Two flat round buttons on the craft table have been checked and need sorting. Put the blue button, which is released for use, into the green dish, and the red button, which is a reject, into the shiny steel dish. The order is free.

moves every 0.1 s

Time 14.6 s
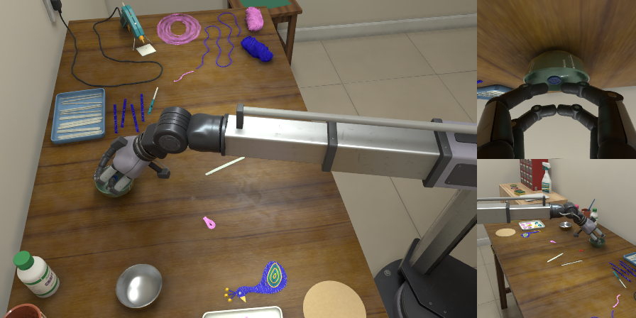C550 R426686387426567507490500400016t518482631i518514631m482508629r482492629e496645380

R500499500t500497500i500505500m500507501r500493501
R500499500t500492500i500509500m500514501r500486501
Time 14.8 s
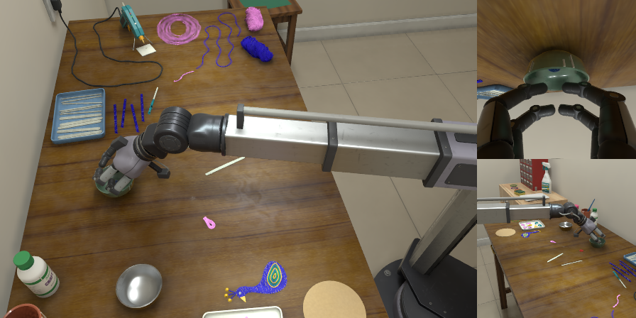C550 R426686387426567507490500400020t518480631i518517632m482512630r482488630e496645380

Ri500509499m500514501r500486501
Rt500497500
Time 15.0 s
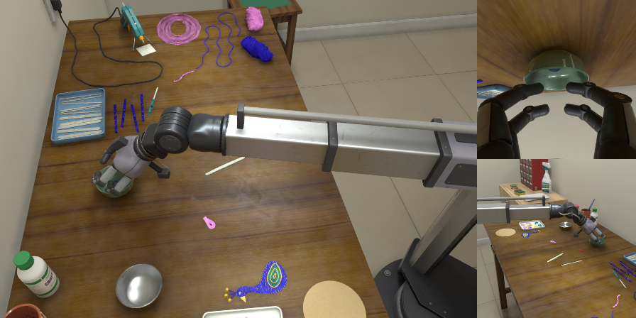C550 R426686387426567507490500400032t518474631i518522631m482521630r482479630e496645380

Rm500505500r500495500
Rt500501499
hold
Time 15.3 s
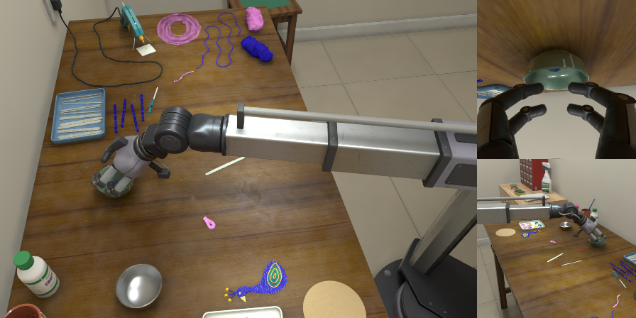C550 R426686387426567507490500400033t518475631i518524631m482524630r482476630e496645380

R501499500501500501500
R505496502501500503500
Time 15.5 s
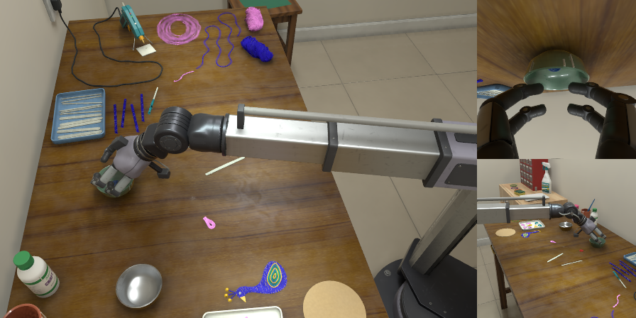C550 R426686387426567507490500400033t518475630i518524631m482524630r482476630e497645380

R513494504501501504500
R523494508500501504500
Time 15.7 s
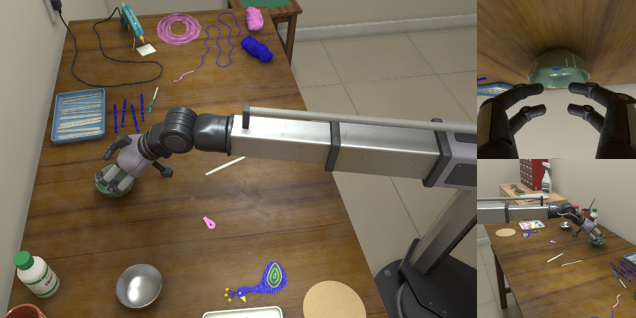C550 R428685388424564508490500401033t518475630i518524631m482524630r482476630e500645380

R531497510500502502500
R536504512500502498500
